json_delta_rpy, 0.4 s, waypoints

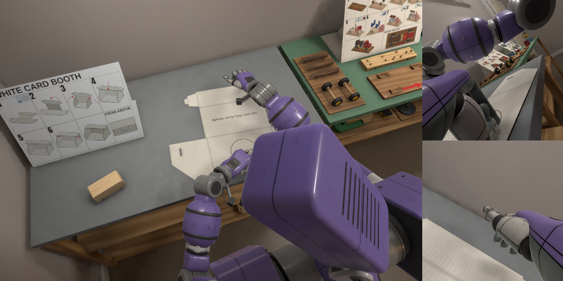R 743 -134 60, 31 6 -95, 94 -16 30, 0, tips 64 96 80, 23 80 105, 4 84 111, -13 78 106. L 450 -35 21, 21 -49 -85, -33 78 -53, 0, tips 21 -44 80, 17 -47 124, 6 -43 75, -10 -40 66. Base. Camera 97 249 960, 46 -18 -87, -40 -92 -1

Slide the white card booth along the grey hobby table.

{"right": {"position": {"x": 3.1, "y": 0.5, "z": -6.0}, "rotation": {"roll": 0.0, "pitch": -0.5, "yaw": -0.3}, "thumb": {"thumb_x": -0.6, "thumb_y": 0.5, "thumb_z": -0.6}, "index": {"index_x": 0.1, "index_y": 0.4, "index_z": 0.1}, "middle": {"middle_x": 0.0, "middle_y": 0.6, "middle_z": 0.7}, "ring": {"ring_x": 0.0, "ring_y": -0.1, "ring_z": 0.0}}, "left": {"position": {"x": -31.8, "y": 2.8, "z": -11.8}, "rotation": {"roll": -2.4, "pitch": -0.8, "yaw": 0.5}, "thumb": {"thumb_x": 0.0, "thumb_y": -0.1, "thumb_z": 0.0}, "index": {"index_x": -0.4, "index_y": -0.8, "index_z": 0.6}, "middle": {"middle_x": 0.0, "middle_y": -0.4, "middle_z": 0.2}, "ring": {"ring_x": 0.0, "ring_y": 0.0, "ring_z": 0.2}}, "base": {"forward": -0.1, "left": 0.0, "turn_left": 0.0}}
